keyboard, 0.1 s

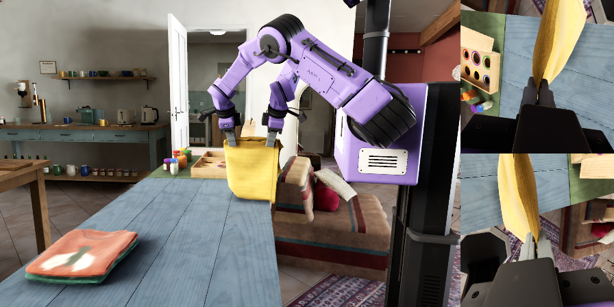R 147 168 1115, -11 87 47, 7 -47 88, 7. L 9 169 1125, 18 87 45, -7 47 -88, 7. Base. Camera 1197, 0 19 98, 100 0 0

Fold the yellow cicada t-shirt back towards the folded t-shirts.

R> d1 r5 w10 x1 L> d1 r6 w9 x2
